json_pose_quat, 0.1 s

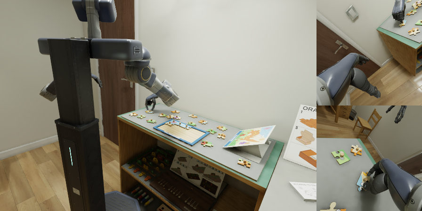R 544 -40 46, -1 4 -100, -21 98 4, 12, tips 16 28 124, 16 66 126, 6 44 74, -10 40 66, -22 39 60. L 401 410 193, 3 -2 -100, -91 42 -4, 96, tips 15 12 123, 21 -106 124, 4 -106 125, -13 -107 122, -28 -104 102. Base. Camera -618 -635 518, 86 39 -32, 42 -91 4
{"right": {"position": [0.544, -0.040, 0.046], "rotation": [0.002, 0.106, -0.994, -0.020], "gripper": 0.012, "thumb": [0.016, 0.028, 0.124], "index": [0.016, 0.066, 0.126], "middle": [0.006, 0.044, 0.074], "ring": [-0.010, 0.040, 0.066], "little": [-0.022, 0.039, 0.060]}, "left": {"position": [0.401, 0.410, 0.193], "rotation": [0.009, -0.537, 0.843, -0.016], "gripper": 0.096, "thumb": [0.015, 0.012, 0.123], "index": [0.021, -0.106, 0.124], "middle": [0.004, -0.106, 0.125], "ring": [-0.013, -0.107, 0.122], "little": [-0.028, -0.104, 0.102]}, "base": [0.000, 0.000, 0.000]}

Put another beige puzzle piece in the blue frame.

{"right": {"position": [0.544, -0.041, 0.037], "gripper": 0.006, "thumb": [0.016, 0.032, 0.124], "index": [0.016, 0.060, 0.126], "little": [-0.021, 0.039, 0.060]}}
